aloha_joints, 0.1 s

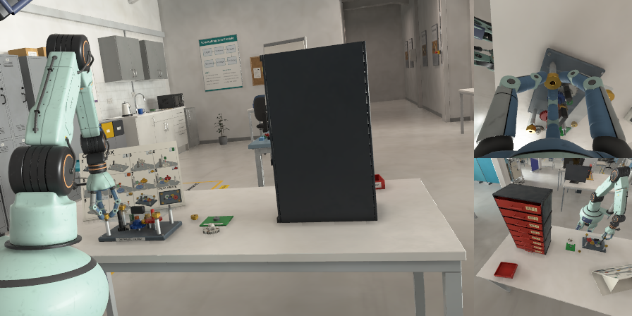R joints -43 26 115 -14 32 40, 295 304 91, 0 0 -100, 97 25 0, 21, tips 0 -19 145, 15 10 146, -16 9 145. Torso joints 205. Base. Camera -524 -1008 472, 75 64 -16, 63 -77 -12
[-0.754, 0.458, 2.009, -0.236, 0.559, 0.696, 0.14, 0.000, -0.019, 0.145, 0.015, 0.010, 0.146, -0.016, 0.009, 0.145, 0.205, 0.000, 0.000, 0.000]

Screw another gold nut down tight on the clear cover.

[-0.756, 0.456, 2.010, -0.232, 0.561, 1.200, 0.04, 0.000, -0.007, 0.140, -0.001, 0.000, 0.136, 0.001, -0.002, 0.135, 0.205, 0.000, 0.000, 0.000]
